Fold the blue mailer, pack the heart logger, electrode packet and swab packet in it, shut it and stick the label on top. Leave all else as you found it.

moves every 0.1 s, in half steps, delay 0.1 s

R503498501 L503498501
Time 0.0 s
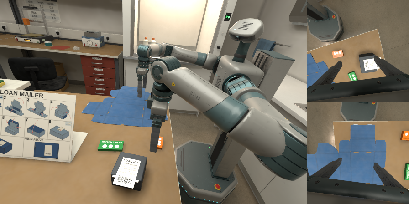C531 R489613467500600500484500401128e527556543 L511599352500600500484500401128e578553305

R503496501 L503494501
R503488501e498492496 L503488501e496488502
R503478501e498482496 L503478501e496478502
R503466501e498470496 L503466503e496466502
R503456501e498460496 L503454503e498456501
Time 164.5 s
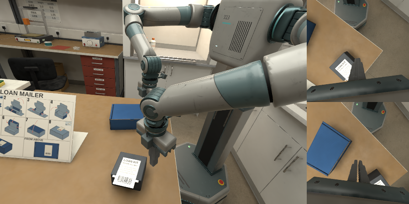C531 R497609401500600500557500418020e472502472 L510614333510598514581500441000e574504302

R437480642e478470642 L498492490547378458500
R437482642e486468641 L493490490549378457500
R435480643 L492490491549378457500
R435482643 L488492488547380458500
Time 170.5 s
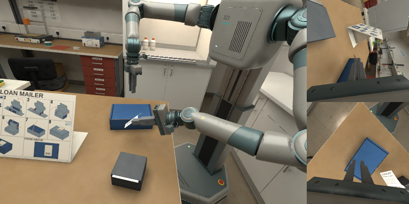C531 R475603448500600501557501418020e472493522 L484608386413539528463408513000e606563313

R520500502 L508498671501484508500
R536500504498500501500 L508496662501484508500
R535500505 L507496614
Re500500500 L505496563502494504500
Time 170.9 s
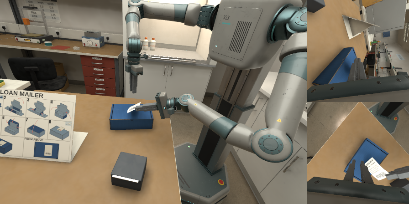C531 R478603448500600500557500418020e472494522 L485608417409535520466406508000e601584340

hold
hold
hold
hold
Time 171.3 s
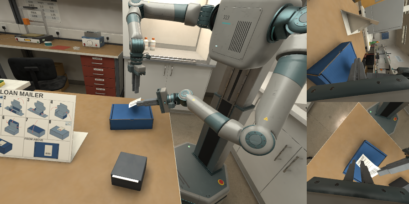C531 R480603448500600500557500418020e472494522 L485608422408534519467406507000e601585343

hold
L504498500
L504500498
hold
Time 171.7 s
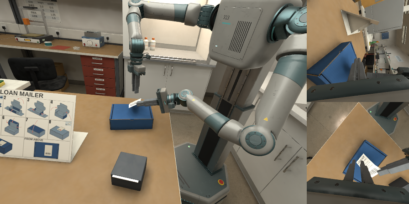C531 R480603449500600500557500418020e472494522 L485608422408534519467406507000e601585343

L504500498
hold
hold
L504526498e504502505
R504502498500496500500 L504554498e514510512
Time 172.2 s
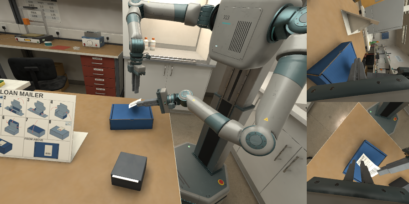C531 R479603448500600500557500418020e472494522 L486608422408534519467406507000e601585343

R504522494500476500500 L507570497e522516517
R506544489500452500500 L512566497e525518518
R506560484500432500500 L514556496e524516516
R506568482500424500500e495552467 L514548496e522512515
